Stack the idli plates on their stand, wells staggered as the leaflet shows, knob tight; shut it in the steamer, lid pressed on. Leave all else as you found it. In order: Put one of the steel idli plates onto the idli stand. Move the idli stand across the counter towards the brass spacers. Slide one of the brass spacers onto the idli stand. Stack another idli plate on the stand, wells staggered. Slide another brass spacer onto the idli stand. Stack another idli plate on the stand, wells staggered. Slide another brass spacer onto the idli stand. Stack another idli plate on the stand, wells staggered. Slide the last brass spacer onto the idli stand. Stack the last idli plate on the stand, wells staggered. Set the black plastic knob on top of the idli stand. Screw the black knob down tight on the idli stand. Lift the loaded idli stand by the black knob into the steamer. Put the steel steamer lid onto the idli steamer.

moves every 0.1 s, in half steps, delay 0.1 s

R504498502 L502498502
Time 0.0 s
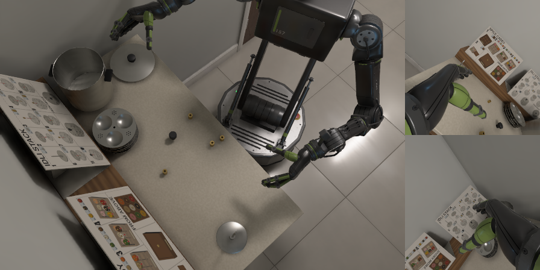C568 R451728421469533411406503534096t515488623i521606624m504606625r487607622l472604602e466757510 L558783342405526517515493599096t515512623i521394624m504394625r487393622l472396602e662808399

Lm500502500
Li498500500m500519499r500511501l500502501
Li496500500m500544485r500542494l502524507
Li495500500m502556462r502564467l506554496
R502496502 Lm502542456r503552448l507562468
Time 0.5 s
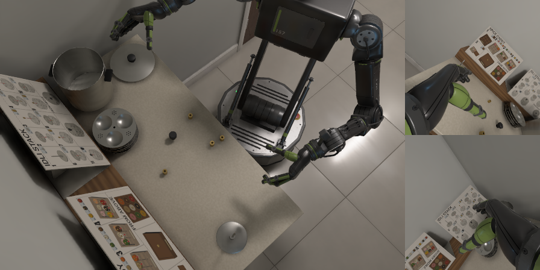C568 R451728421469533411406503534096t515488623i521606624m504606625r487607622l472604602e466757510 L558783342405526517515493599086t515512623i518395624m504426618r487421620l473410608e662808399

Li498500500m502519468r502524454l504539454
Lr501504475l502512462
Lm500502493
Lm500500495r500500498
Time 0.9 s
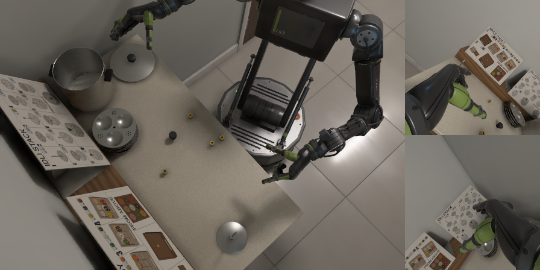C568 R451728421469533411406503534096t515488623i521606624m504606625r487607622l472604602e466757510 L558783342405526517515493599071t515512623i516395624m506456579r490460568l478461563e662808399

Lr500500498l500500498
Ri501500500r500489501l500498501
Ri502500500m501500500r500458494l502476507
Rm502500500r502436467l506446496
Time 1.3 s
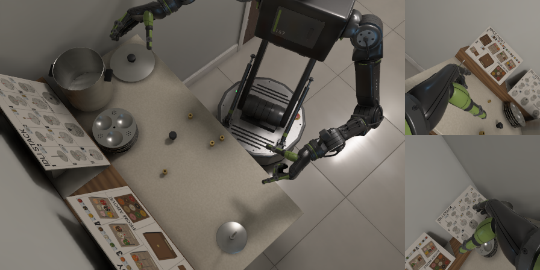C568 R451728421469533411406503534096t515488623i522605624m504606625r487600622l472603603e466757510 L558783342405526517515493599072t515512623i516395624m506456574r490460566l478461560e662808399

Rm502500500r503448447l507438468
Ri501500500r502475456l504461454
Rl502488462
hold
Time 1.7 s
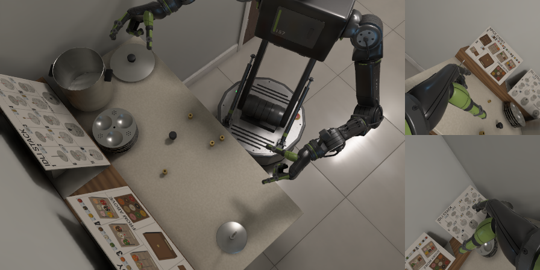C568 R451728421469533411406503534096t515488623i523605624m506606625r490540572l478538570e466757510 L558783342405526517515493599072t515512623i516395624m506456574r490460566l478461560e662808399

Rt500501500i500499500m500499500r500501495l501500494 Lt500499500i500501500
R502496502t500512501i500485501m500488500 L504496500t500488501i499511501
R504492500i500485501l500500499 L504492500
R504490500t500515501i500487500m500488500 L502492502t500485501i500515501
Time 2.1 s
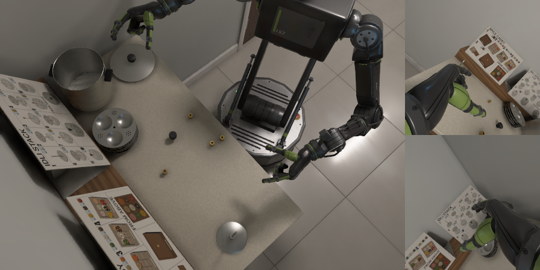C568 R451727421469533411406503534089t515494624i524596626m506600625r490540567l479539560e466757510 L558783342405526517515493599062t515506624i515401625m506456574r490460566l478461560e662808399

Rt500513500i500489500m500488500 L502494502t500487500i500514500
Rt500514500i500488500m500488500 Lt500486500i500513500
Rt500513500i500488500m500488500 Lt500497500i500502500
Rt500512500i500488500m500488500 Lt500489500i500509500m500500499r500499499l501500499
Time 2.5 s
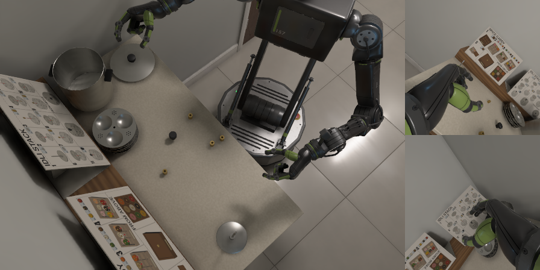C568 R451727421469533411406503534057t515511624i524581625m506585625r490540567l479539560e465757509 L558782342405526517515493599037t515489624i515418625m506456574r490460566l478461560e662808398

Rt500510500i500488500m500488500 Lt500497500i500504500m501500500r500499500l501500500
Rt500509500i500495500m500488500
R504494503t500508500i500495500m500495500 L504496502t500497500i500505500
R506494503t500503500m500495500 Lt500501500i500501500
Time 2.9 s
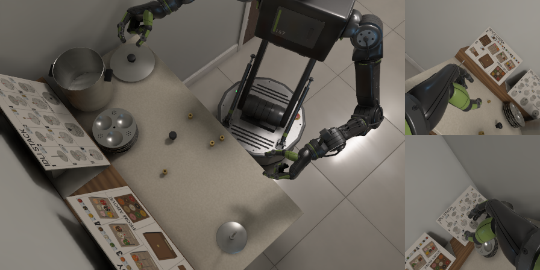C568 R451727421469533411406503534034t515522624i524569625m506572625r490540567l479539560e465757509 L558782342405526517515493599031t515485624i515422625m507456574r490459566l479461560e662808398

Ri500499500m500499500 Lt500492499i501508499m499500499r500500499l500500499
Rt501506499i500496499m500495499r500500499l500500499 Lt500501500i500497500m499500500r500501500l500500499
Rt500500499i500499500m500499500l501500500 Lt500501500l500501500
Rt500507498i500496499m500496498r500500498l500500499 Lr500500501l500500501 B501501499
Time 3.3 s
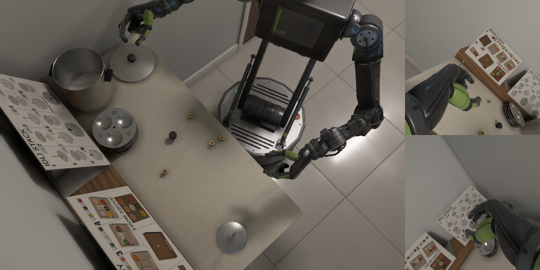C568 R452726421469533411406503534024t515528624i524566625m506567625r490540566l478539559e465757508 L558782342405526517515493599026t515482624i515426625m506456574r490460566l479461559e662808398

Rt499498500i500501500m500501500r501500500l500500501 B505505492
Rt500499501r500500501 B514512478
Rr500500501 B525520462
Ll500500499 B534527448
